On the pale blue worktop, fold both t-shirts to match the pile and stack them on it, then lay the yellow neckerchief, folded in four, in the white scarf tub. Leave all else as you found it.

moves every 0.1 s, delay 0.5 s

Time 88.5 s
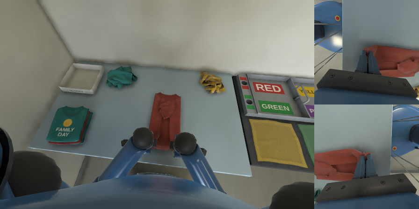C559 R529681297503597522489523403007e567653221 L492681301502597522511478597007e439653235 E506558

R504484535505500499500 L504483535505500500500
R504487536 L504487536503500500500
R504489537502500500500 L504490537502500500500
R504493537502500500500 L504493537502500500500
R504496537 L504495537
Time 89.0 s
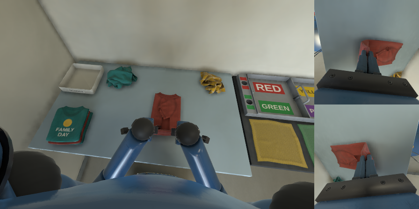C559 R530668311504592538490538408007e562654228 L493668316504592538510462592007e445654241 E506558

R504500535499500500500 L504499536498500500500
R504504535495500500500 L504503535495500500500
R503507535493500501500 L503508534493500501500
R503510535493500501500 L503511534493500501500
R504512533493500501500 L504512533493500500500
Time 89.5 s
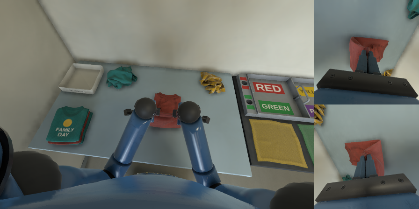C559 R533662334505591542490542410007e553654247 L496662338504591542510458590007e457654258 E506558

R504513531493500501500 L504513532493500501500
R504516530492500501500 L503515531492500501500
R503518530491500501500 L503518530491500501500
R503521528491500501500 L503521528491500501500
R502524526492500501500 L503524526491500501500
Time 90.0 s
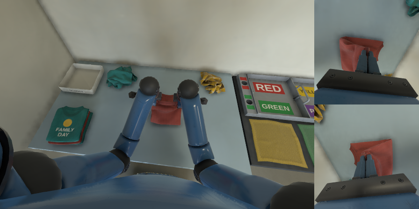C559 R535666353503595530490530405007e550649267 L498667357503595530510470595007e465649276 E506558

R503526523492500501500 L503526523491500501500
R502527521492500501500 L502527520492500501500
R502527517493500500500 L502526516494500500500
R502524512495500500500 L501524512495500500500
R501519508496500500500 L500519508496500500500
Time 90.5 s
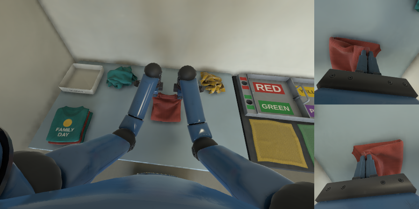C559 R536676368501599515489515402006e549642282 L499676372501599515511485598007e469641291 E506558

R500513505 L501513505498500500500
R500506502499500501500 L501507502
hold
R500500499
hold
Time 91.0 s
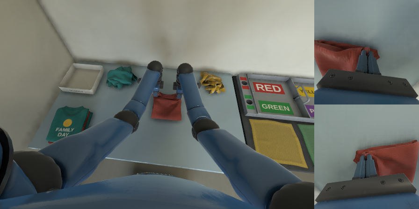C559 R538691378501600500489500401006e549629298 L500691382500600500511500599007e473629307 E506558

hold
hold
L499500500
hold
hold
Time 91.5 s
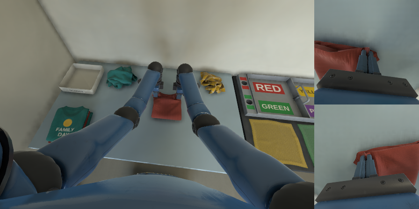C559 R538693378500600500489500401006e549628300 L501693383500600500511500599007e473627308 E506558

L500500500
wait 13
R500502500501500499517 L500501500501500500517
R500503500502500499500 L500503500502500500500
R500503500503500500500 L500503500503500500500
R500503501504500500500 L500502501504500500500
R500502503506500499500 L500502503505500499500
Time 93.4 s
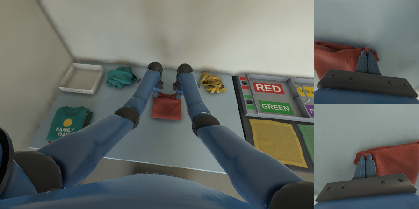C559 R538693378500600500489500401006e549628300 L500693383500600500511500599007e473627308 E506558

R500501505507500499500 L501501505506500499500
R500500509506500499500 L501501509507500500500
R501501513506500500500 L503501513507500500500
R501501519507500500500 L503502518506500499500
R502501523508500499500 L503501523507500499500
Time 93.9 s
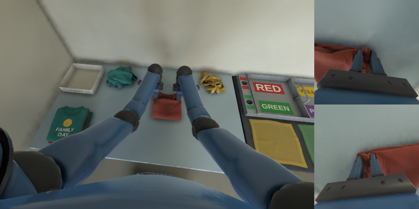C559 R538695379501600507489507401023e549631296 L501695383501600507511493599024e472631305 E506558

R502501524508500499500 L503500524508500499500
R502499521507500499500 L502499521507500499500
R501490510505500499500 L501491510505500499500
R500482499503500500500 L500482499504500500500
R499479493502500500500 L499478493503500500500
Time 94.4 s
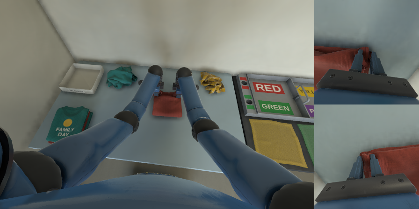C559 R538695386502598518489518402023e549631296 L502695390502598518511482598024e472630305 E506558

R499478490502500500509 L499478491502500500508
R499479488500500500500 L499480488500500500500
R499482486498500500517 L499482485498500500517
R498485484497500500500 L498484484497500500500
R498487482497500500511 L498487482496500501525
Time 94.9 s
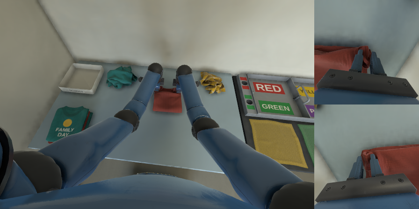C559 R539690392503596527489527404023e548630297 L502690396503596528511472595024e473630305 E506558

R498488480497500500500 L498488480497500501500
R498490479497500500506 L498490479497500500505
R498492481497500500500 L498492481497500500500
R498494483 L498494483498500500503
R498496487498500501500 L499497487498500500500
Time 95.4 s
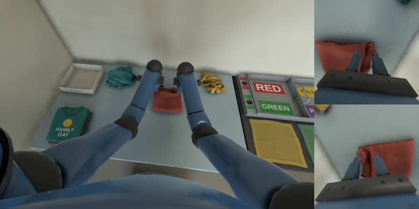C559 R538680384503597526490526404047e549635291 L501680388503597526511474596042e471635300 E506558

R499498491 L499498491
R500499496 L500499496
R500500499500500500503
hold
hold
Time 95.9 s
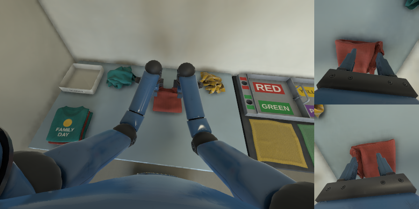C559 R537675374502598521489521403054e549639286 L500675378502598521511479597057e470639294 E506558

hold
hold
hold
hold
R500499507499500500497 L501499506499500500497
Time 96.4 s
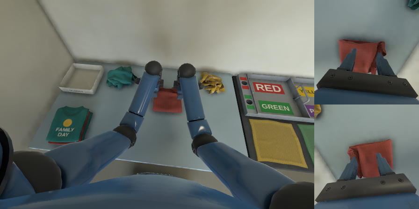C559 R537675372502598521489521403057e549640285 L500675377502598521511479597057e470639294 E506558

R501499515498500500493 L502499514498500500500
R502498522497500500500 L502499522497500501500
R502499527497500500489 L503499528497500501500
R502498529497500500500 L504498529497500500493
R502498528496500501500 L504497528497500500490
R502497526497500501500 L503497526497500500500
R502498522498500500496 L503498522497500500500
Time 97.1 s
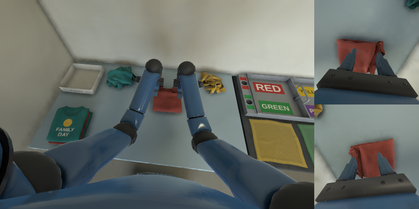C559 R537674377502598518489519402051e548635292 L501675381502598518511481598056e471635300 E506558

R501499516498500500500 L502498516
R501498511 L501498510499500500500
R500498505 L501499504
R500499501 L501499501
hold
